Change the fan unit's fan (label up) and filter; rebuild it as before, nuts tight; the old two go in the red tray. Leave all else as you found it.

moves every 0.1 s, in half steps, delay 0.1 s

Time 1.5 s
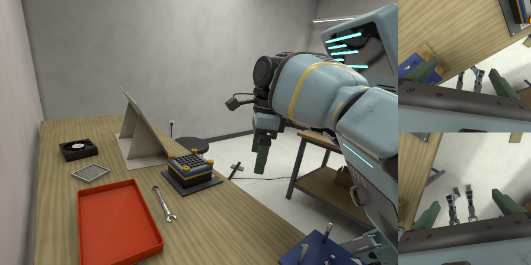C520 R575551433499600500519500598110e612513498 L541558364500600500520500598110e569520294

hold
R500496500e494506501 L500496500
R500486500e484514501 L500486500e490510503
R501474498e477514501 L500474500e485512504
R501464498e478504499 L500464500e489500505
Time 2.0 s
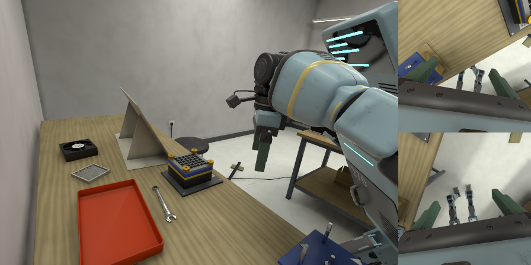C520 R575549433499600500519500598110e611514498 L541556364500600500520500598110e568521294

R500454500502500501500e482494494 L501452498e492486507
R502448501e484488491 L503448500499500502500e496482509
R500456500e490484493 L500456500e497478508
R500462500499500502500e494480495 L500462500e499476504
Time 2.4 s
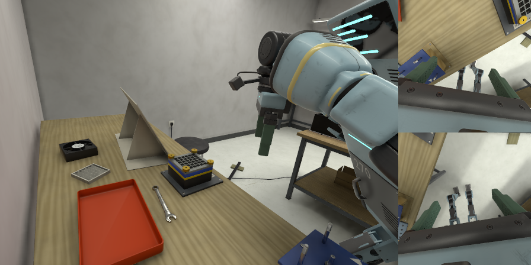C520 R575537433498600500519500598110e606512497 L542545364499600500520501598110e566517296

R500456500e496474495 L500456500e501470506
R501458498e498472493 L502456501502500501500e502468504
R501460498e498472493 L502458501e505468504
R501460498e500470493 L500460500e505466504
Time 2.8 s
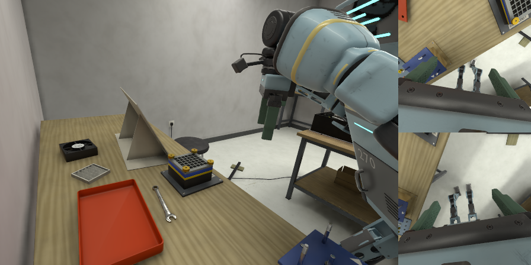C520 R575528433497600500520501598110e606507496 L542535364498600500520500598110e567511297

R502458501e502468494 L500458500e506466505
R502458501502500501500e505466494 L501458498e506464505
R500460500e505468494 L500460500e509464504
R501460498e506470492 L502460501e511464505
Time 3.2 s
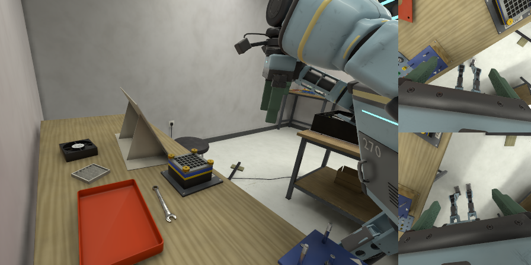C520 R576519433497600500520500598110e607499494 L542526364498600500520500598110e568503298

R501456498e509464491 L502454501e514458505
R500464500e512468494 L500464500499500502500e514464505
R500468500e513470492 L498470499e515468506
R497466500e519464491 L500466500500500500500e520462507
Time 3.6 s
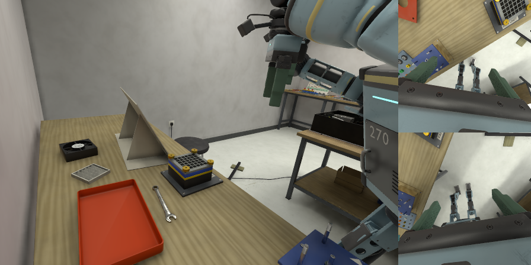C520 R576510433497600501520500598110e609492492 L542517364498600500520501598110e571494300

R497476500498500499500e523466492 L498476499500500497500e521466508
R497490500500500497500e518478493 L497492500e516482509
R494502501500500497500 L494504501500500497500e505500506
L494512501
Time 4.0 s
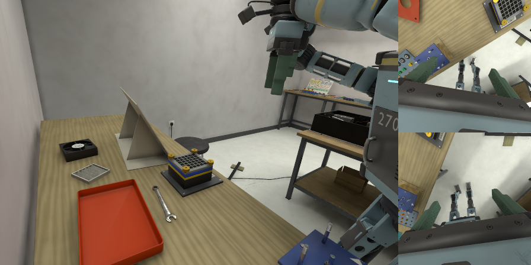C520 R575506433498600500519500598110e612487491 L542514364499600500520501598110e574489301

L497502500
hold
hold
R502498501500500500500
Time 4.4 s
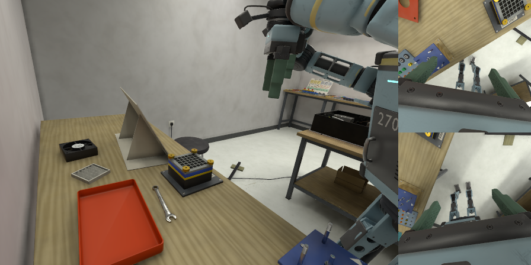C520 R575507433499600500520500598110e612488491 L541515364500600500520500598110e574491302

R498500499
R500500497498502499500
R503500492494504498500
R507500488490506497500e505500506
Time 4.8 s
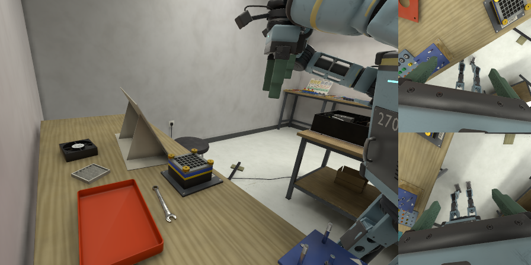C520 R575508432500600499520501598110e612488491 L541515364500600500520500598110e574491302

R509502484487510498500e509498509
R510502480485512497500e507500510
R512502474480514493500e507502510
R512502469477518491500e508504513
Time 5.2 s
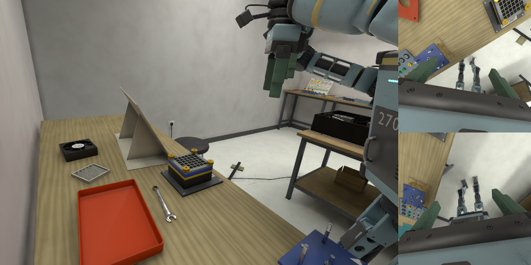C520 R577509428502599488528511595110e613488492 L541515364500600500520500598110e574490302

R515496466475520489500e512502514
R519498464472524487500e511506515
R520490460469526482500e514504518
R522488457467530478500e513508519
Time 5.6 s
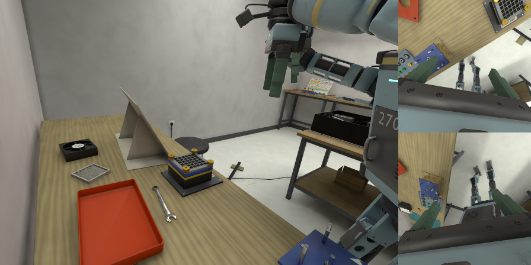C520 R580508421507594468545526586110e615489495 L541515364500600500520500598110e574490302

R523480455464534474500e515506521
R523474455462536470500e518508523
R520466455462538464500e519508521
R518456459461540459500e519508521
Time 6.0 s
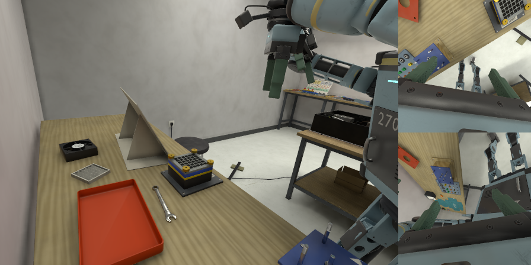C520 R585502410514577438574533558110e620491501 L541515364500600500520500598110e574490302

R514452461458542452500e521510523
R506446465457544447500e522510524
R500434473458544439500e524508525
R491432481457544434500e524512525
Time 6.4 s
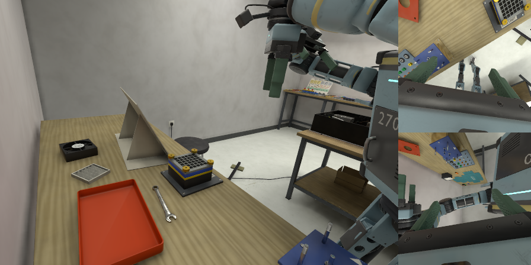C520 R587492403515551415595516526110e623492505 L541515364500600500520500598110e574490302

R481430489455544430500e527512524
R470428500454544424500e531510525
R458432514453544419500e531512525
R448440527451542415500e531514525
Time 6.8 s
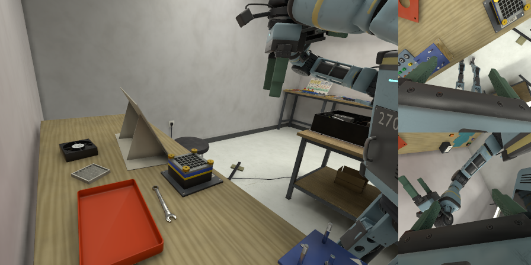C520 R582477401502513401593464497110e629494510 L541515364500600500520500598110e574490302

R439448540449540411500e532512524
R429460552447538409500
R424476563446538408500
R421496574442538406500
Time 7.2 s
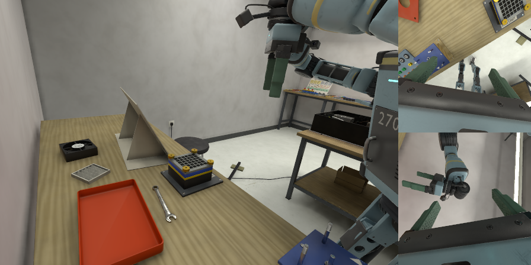C520 R568466411470484406548412500110e636496515 L541515364500600500520500598110e574490302

R423512585440538406500
R426532595438538408500
R434554598439538411500
R445572599439540411500
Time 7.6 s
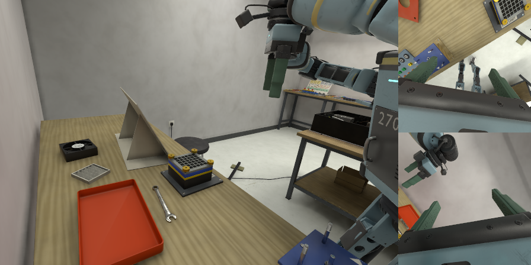C520 R552471430432480429486409539110e643499519 L541515364500600500520500598110e574490302

R460588599438542412500e537504514
R476602597439544418500e537508514
R493612594439546421500e535510513
R511622590443546421500e533512512
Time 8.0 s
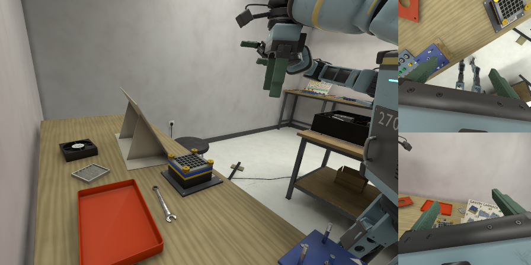C520 R545491452409506459461458582110e651501523 L541515364500600500520500598110e574490302

R529620583447548427500e535506510
R546620573450550429500e534502508
R560614564455550433500
R571612555460550436500
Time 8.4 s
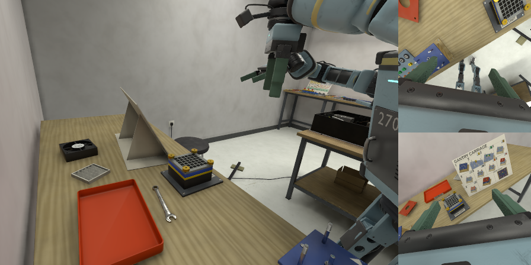C520 R552517469412544483487512598110e659503525 L541514364500600500520500598110e574490302

R580606546466550438500
R588592539471548442500
R592580533476546445500
R594570527481544449500
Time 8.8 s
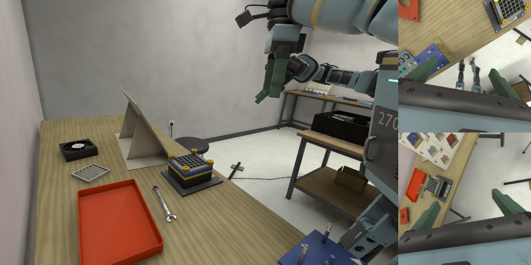C520 R570540479436577495534533588110e666505527 L541515364500600500520500598110e574490302

R593558521483540453500
R591548514486536455500
R585538513490532460500
R579530511494530464500
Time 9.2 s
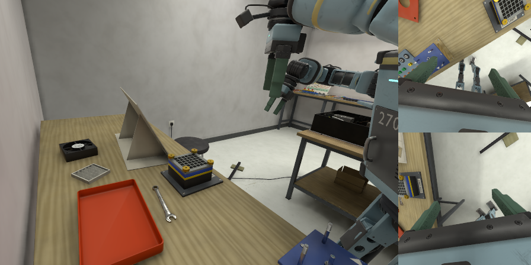C520 R593553483469595499571524567110e673507527 L541515364500600500520500598110e574490302

R571524508496526468500
R564518504497522470500
R555512503496518475500
R545508503498514479500
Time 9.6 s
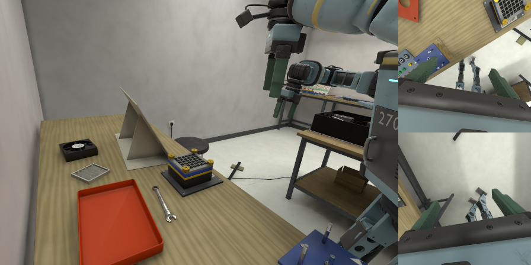C520 R607557484490600500585508552110e676507527 L541515364500600500520500598110e574490302

R536506502499512484500
R526504502500508490500
R516502502500504493500
R507500500501502496500
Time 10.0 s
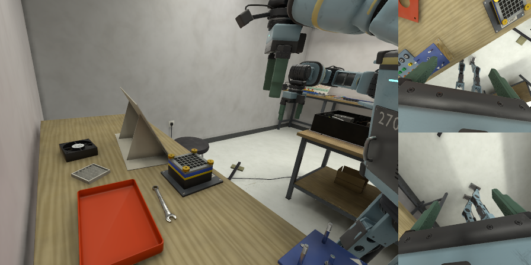C520 R613558485499600500588501547110e677507527 L541515364500600500520500598110e574490302

hold
hold
hold
B501499502
B505496505
